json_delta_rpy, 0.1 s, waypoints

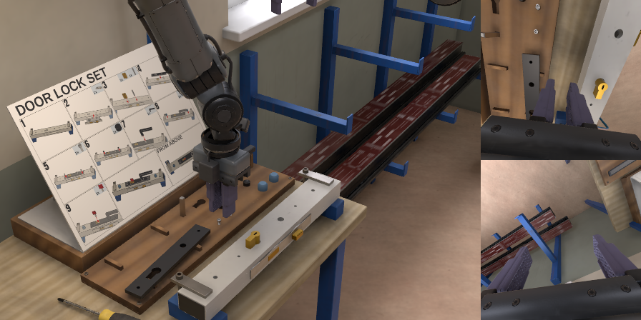R 547 -24 1226, 0 0 -100, 0 100 0, 94. L 209 392 1007, 1 0 -100, -94 -35 0, 21. Base. Camera -653 919 1719, 71 -47 -52, -55 -83 0

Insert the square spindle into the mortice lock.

{"right": {"position": {"x": -0.2, "y": 0.0, "z": -0.1}}, "left": {"position": {"x": 91.5, "y": 11.4, "z": -10.0}, "rotation": {"roll": 0.2, "pitch": 0.6, "yaw": 0.4}}, "base": {"forward": -0.1, "left": 0.2, "turn_left": 0.0}}
